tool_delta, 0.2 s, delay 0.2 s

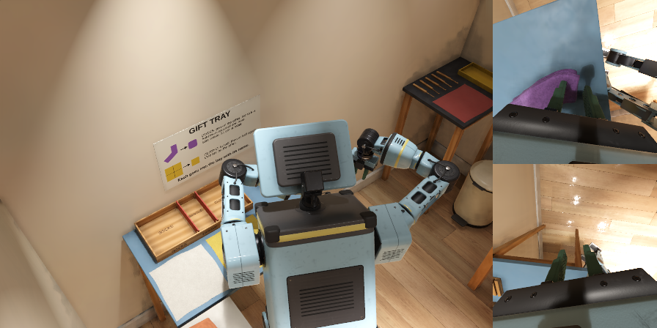R 445 1487 1308, -1 100 1, 82 1 -57, 32. L 212 1583 1138, 0 100 0, 11 0 -99, 32. Base. Camera 1623, -2 73 68, 100 3 0

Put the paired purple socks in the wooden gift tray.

R500500500 L483480456500499471506 B500500500
